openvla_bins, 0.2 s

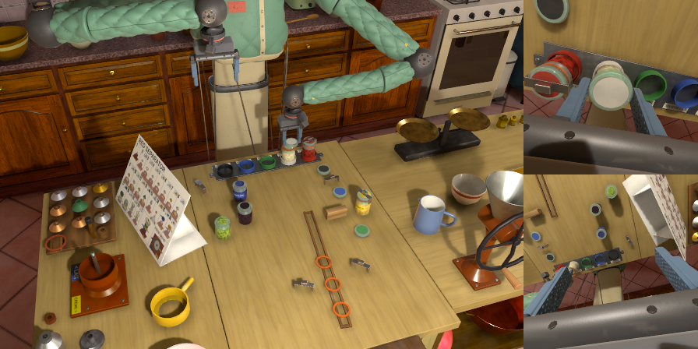R -136 -285 1446, 0 76 65, -98 14 -16, 110. L 120 -135 1966, 1 76 65, -96 19 -21, 53. Base. Camera 1297, 0 -76 -65

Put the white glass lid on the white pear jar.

128 128 128 128 128 128 255 125 126 136 128 128 128 99 128 128 128
